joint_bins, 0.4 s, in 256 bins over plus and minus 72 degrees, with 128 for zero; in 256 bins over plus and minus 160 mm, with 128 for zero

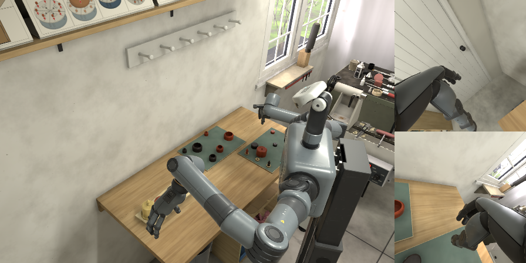R joints -50 44 37 124 26 -78 70, 236 -653 1031, 1 0 -100, 20 -98 0, 35, tips 16 21 124, 26 72 124, 6 73 125, -13 40 66. L joints 76 96 -59 113 -108 97 -92, 507 339 1230, 0 -1 -100, -56 -83 1, 96, tips 17 13 122, 29 -106 123, 6 -107 125, -18 -107 121. Torso joints 774. Camera 236 1043 2169, 18 -78 -60, -97 -24 2

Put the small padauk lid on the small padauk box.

134 119 134 105 124 133 123 94 128 128 128 128 128 128 128 128 128 128 128 128 128 128 128 128 128 128 128 255 128 128 128 128 128 128 128 128 128 128 128 128 127
